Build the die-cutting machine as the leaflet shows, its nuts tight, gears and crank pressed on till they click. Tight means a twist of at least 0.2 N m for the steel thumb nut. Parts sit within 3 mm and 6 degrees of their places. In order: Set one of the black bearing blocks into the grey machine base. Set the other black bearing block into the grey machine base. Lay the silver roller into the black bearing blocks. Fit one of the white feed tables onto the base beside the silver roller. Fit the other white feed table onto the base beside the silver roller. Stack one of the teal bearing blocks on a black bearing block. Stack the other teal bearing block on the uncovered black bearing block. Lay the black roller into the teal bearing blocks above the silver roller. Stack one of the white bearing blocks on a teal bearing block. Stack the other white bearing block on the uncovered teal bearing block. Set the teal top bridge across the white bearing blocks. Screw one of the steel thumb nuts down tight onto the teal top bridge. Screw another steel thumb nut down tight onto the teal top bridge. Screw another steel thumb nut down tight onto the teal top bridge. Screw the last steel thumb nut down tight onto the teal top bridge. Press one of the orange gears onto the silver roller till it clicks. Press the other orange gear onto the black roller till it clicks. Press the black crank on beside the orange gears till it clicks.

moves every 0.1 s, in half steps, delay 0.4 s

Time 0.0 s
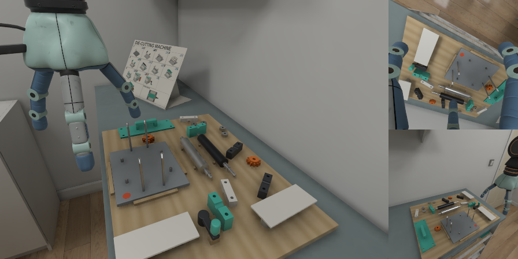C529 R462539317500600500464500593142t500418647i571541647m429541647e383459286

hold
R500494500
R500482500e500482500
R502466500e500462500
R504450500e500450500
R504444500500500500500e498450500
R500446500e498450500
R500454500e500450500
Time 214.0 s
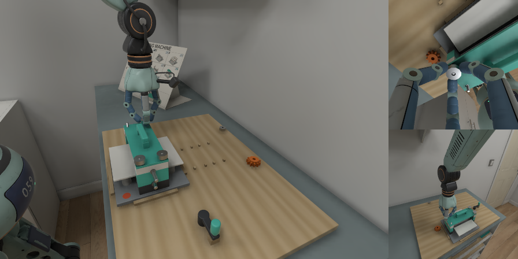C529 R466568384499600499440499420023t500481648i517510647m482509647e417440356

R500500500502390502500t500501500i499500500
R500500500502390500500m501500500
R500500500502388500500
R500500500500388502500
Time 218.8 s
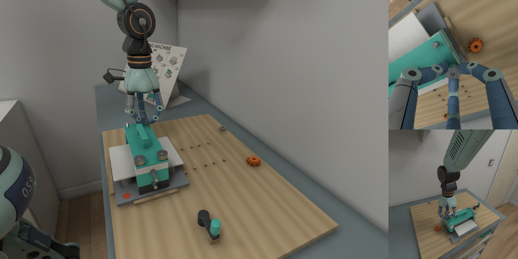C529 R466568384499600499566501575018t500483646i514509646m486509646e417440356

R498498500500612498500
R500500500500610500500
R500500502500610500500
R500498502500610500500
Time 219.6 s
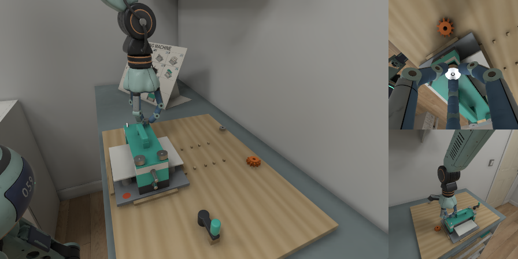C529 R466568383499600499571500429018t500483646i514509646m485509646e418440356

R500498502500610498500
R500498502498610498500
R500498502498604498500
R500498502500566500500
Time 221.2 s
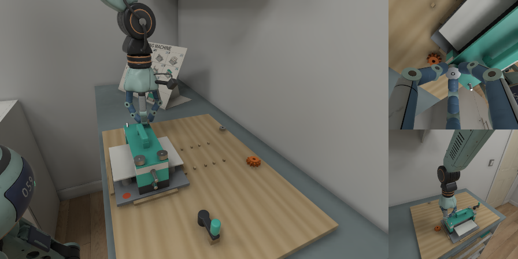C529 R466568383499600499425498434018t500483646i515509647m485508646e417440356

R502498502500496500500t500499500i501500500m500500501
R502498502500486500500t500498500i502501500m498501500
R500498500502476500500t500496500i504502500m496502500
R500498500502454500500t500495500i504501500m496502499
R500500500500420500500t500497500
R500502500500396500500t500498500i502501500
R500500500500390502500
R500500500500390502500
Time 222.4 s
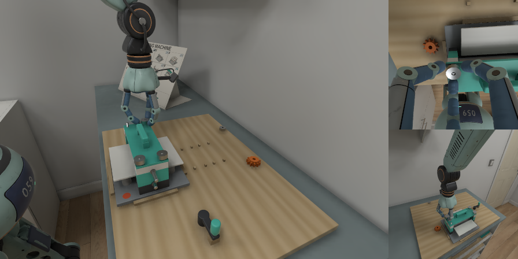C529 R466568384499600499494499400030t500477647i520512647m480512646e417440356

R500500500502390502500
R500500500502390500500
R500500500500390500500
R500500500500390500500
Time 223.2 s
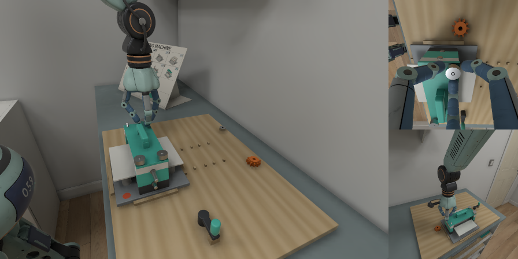C529 R466568384499600499600501491030t500477647i520512647m480512646e417440356

R500500500502390500500
R500500500500392500500
R500500500500390502500
R500500500500388502500
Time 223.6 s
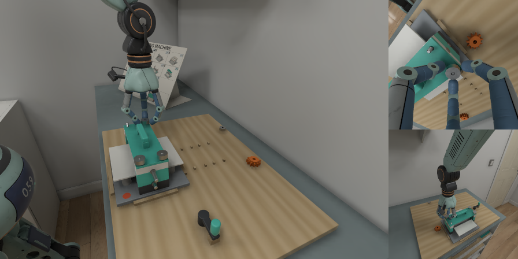C529 R466568384499600499567502574030t500477647i520512647m480512646e417440356

R500500500500390500500
R500500500500390500500
R500500500500390500500
R500500500502390502500
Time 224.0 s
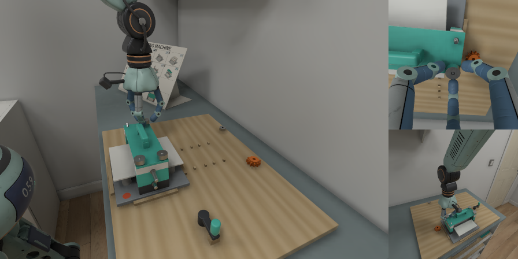C529 R466568384499600499491501600030t500477647i520512647m480512646e417440356

R500500500502390502500
R500500500500390500500
R500500500500390500500
R500500500500414500500
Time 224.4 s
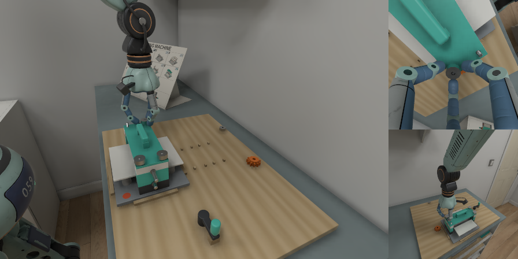C529 R466568384500600499421500562030t500477647i520512647m480512646e417440356

R500500500500458500500
R500500500500490500500
hold
hold
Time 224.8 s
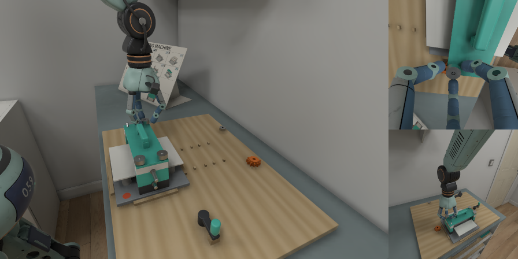C529 R466568384499600499401499485030t500477647i520512647m480512646e417440356

hold
hold
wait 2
R500500500500504500500t500510500i495497499m509495500
R500500500500508500500
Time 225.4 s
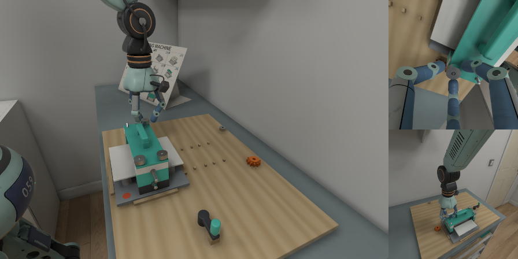C529 R466568384499600499406499467030t500477647i520512647m480512646e417440356

R500500500500518500500t500505500i495497500m504497500
R498502498500532500500t500500499i496497500m500500499
R498502498500562500500t500507497i494497497m507495496
R500502500500594500500t500513495i488495494m513491493
R500500500500608500500t500515493i486495492m516489491
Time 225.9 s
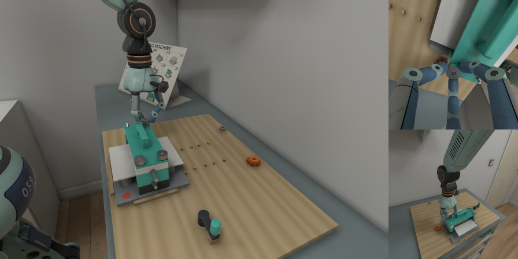C529 R466568384499600499404499471021t500482648i517510647m485509648e417440356

R500500500498610500500t500515493i484494492m517488491
R498500502498608498500t500516492i483493490m518487489
R498500502500610498500i483493491
R500500500500610500500
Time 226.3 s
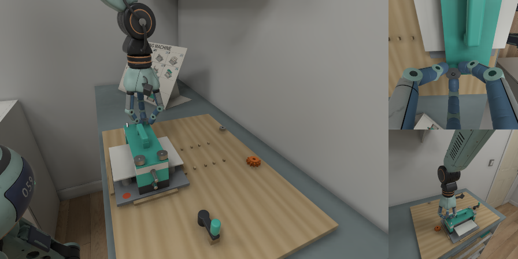C529 R466568383499600499403499524019t500483647i516508646m486510646e417440356

R500500502500610500500i483494491m517487489
R500500502498612500500
R500498500500610500500
R500500502500612498500
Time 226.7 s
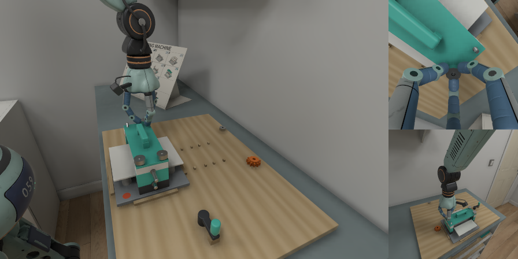C529 R466568383500600499451500587018t500484647i516507646m486509647e417440356

R500500502498612498500
R500498500500610500500
R500500500500610500500i483495491m517486489
R500500500500610500500
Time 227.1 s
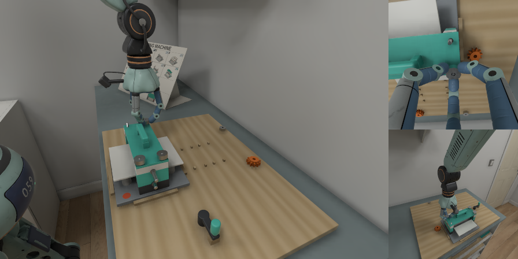C529 R466568383499600499530501595018t500484647i515508646m486509647e417440356

R500500500500610500500
R500500500500612498500
R500500500498610498500
R500500500498608500500
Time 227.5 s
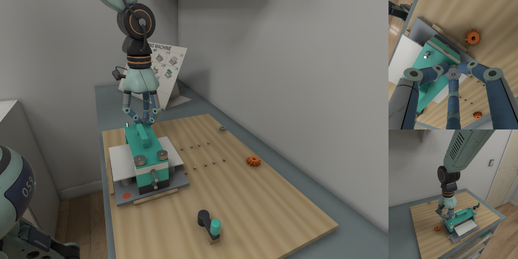C529 R466568384499600499590501543018t500484647i515508646m485509647e417440356

R500500500500612500500
R500500498500610498500
R500498498500610498500
R500500500500610500500
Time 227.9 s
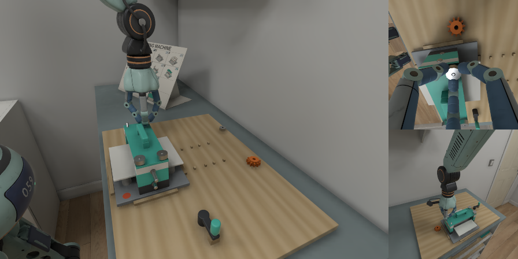C529 R466568384500600499596500473018t500484647i515508646m485509647e417440356

R500500498500612500500
R498498498498610498500
R498500500498610498500
R498500500498610500500
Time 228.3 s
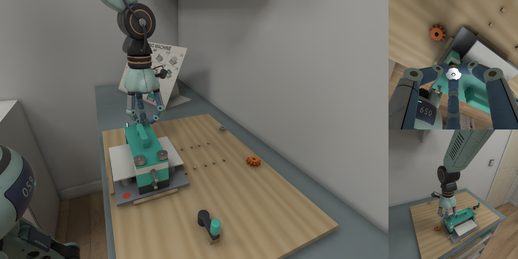C529 R466568384499600499536500407018t500484647i515508646m485509647e418440356

R498498500500602500500i482495491m517485489
R498500500500566500500
R498500500500524500500
hold
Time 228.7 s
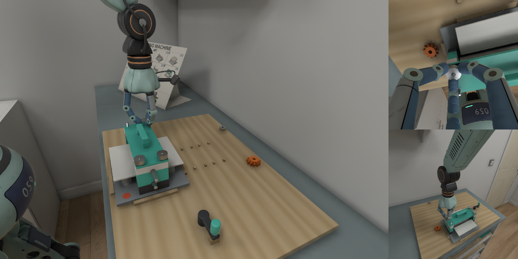C529 R466568384499600499457499410018t500484647i515508646m485509647e418440356

hold
R498498500498494500500t500512495i487496494m513489492
R498498500498490500500t500504498i495499498m505496498
R498500500500480500500t500499500i501500500m499501500
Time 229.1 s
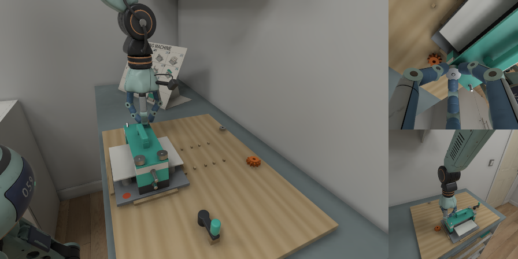C529 R466568383499600500425499434018t500484647i515509646m485508647e418440356

R498500500500466500500t500497500i503501500m498502500
R498500500500436500500t500495500i504502500m496503500
R498500502500406500500t500494499i506503500m496503499
R500498502502392502500i503502500
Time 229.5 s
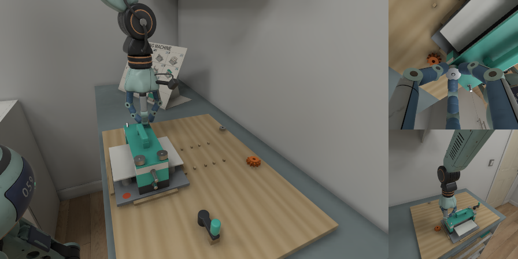C529 R466568383499600499427498432019t500483647i515509646m484508647e418440356

R500498500502390502500t500498500m499501500
R502500498502390500500
R500500500500390500500t500501500
R500500500500392500500i500500501
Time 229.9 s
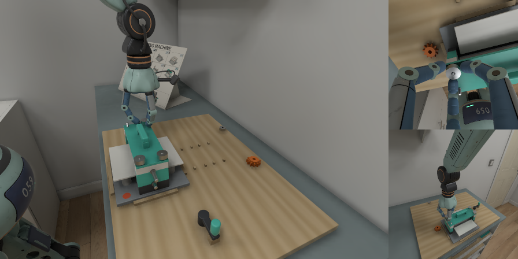C529 R466568384499600499475499403030t500477647i520511646m480511647e417440356

R500500500500390502500
R500500500500390502500
R500500500502388502500
R500500500502390502500
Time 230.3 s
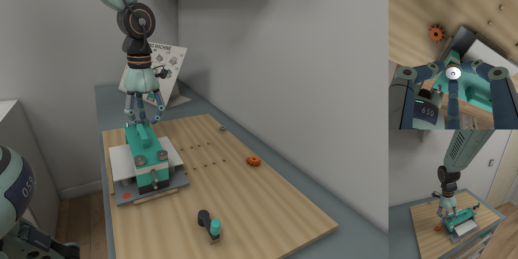C529 R466568383499600499544499410032t500476647i520512646m479512647e417440356

R500500500500390500500
R500500500500390500500
R500500500500390502500
R500500500502390502500
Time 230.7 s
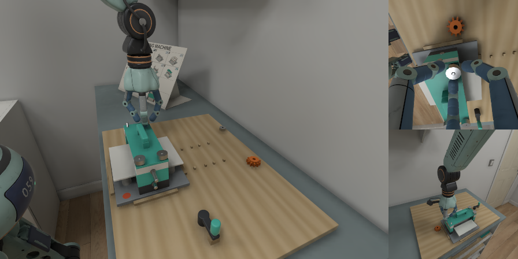C529 R466568383499600499598501481031t500476647i520512647m480512647e417440356

R500500500502390500500
R500500500500392500500
R500500500500392500500
R500500500500390502500
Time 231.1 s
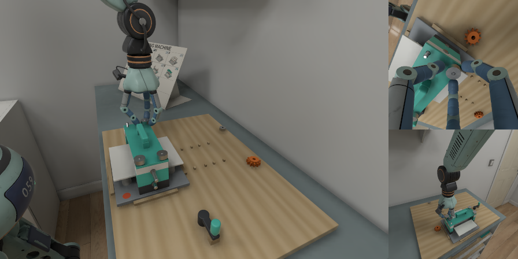C529 R466568383499600499581502559031t500476647i520512647m480512647e417440356

R500500500500390502500
R500500500500390500500
R500500500502390500500
R500500500502390502500
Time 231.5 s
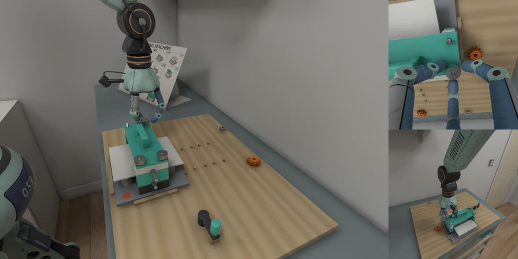C529 R466568383499600499513501599031t500476647i520512647m480512647e417440356

R500500500500388502500
R500500500500390500500
R500500500500390500500
R500500500500390500500
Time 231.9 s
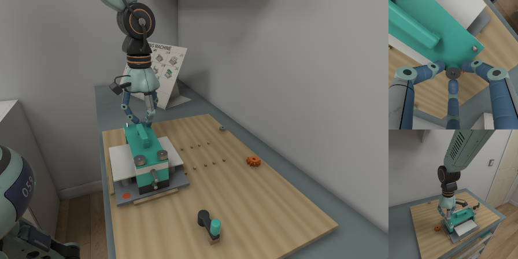C529 R466568383499600499436500577031t500476647i520512647m480512647e417440356

R500500500502398500500
R500500500502436500500
hold
R500500500500496500500
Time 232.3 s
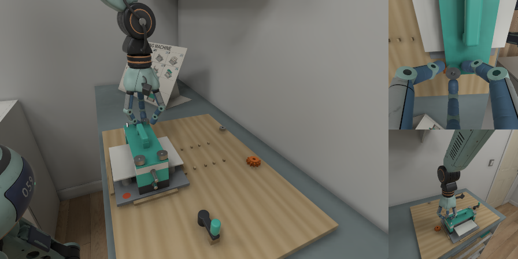C529 R466568383499600499400499505031t500476647i520512647m480512647e417440356

hold
hold
R500500500500504500500t500506500i495497500m505497500
R500500500500510500500t500511500
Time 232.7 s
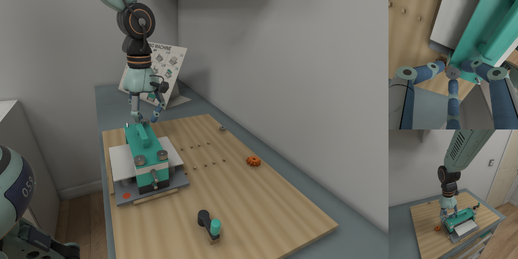C529 R466568383499600499406499467031t500476647i520512647m480512647e417440356

R500500500500518500500t500505500i495497500m505497500
R500500500500532500500t500500499i495497500m505497500
R500502500498560500500t500505498i495497498m505497498
R500502500498586500500t500514494i486492492m513492492
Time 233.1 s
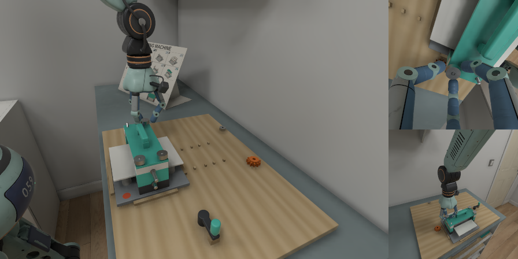C529 R466568383499600499405499469026t500479647i518511647m481511647e417440356

R500500500500600500500t500518492i481490488m518489488
R500500500500604500500t500519491i478490487m519487487
R498500500500602498500t500520490i476489485m521485486
R498500502498604498500t500521489i474489483m523483484
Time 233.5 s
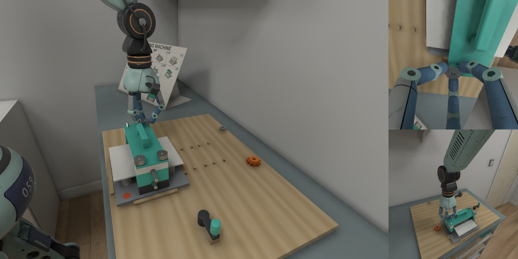C529 R466568383499600499400499494021t500481647i516508648m484509648e417440356

R500500502500602500500
R500498502500604500500
R500498502500604500500i474490484
R500500502500602500500m522482484
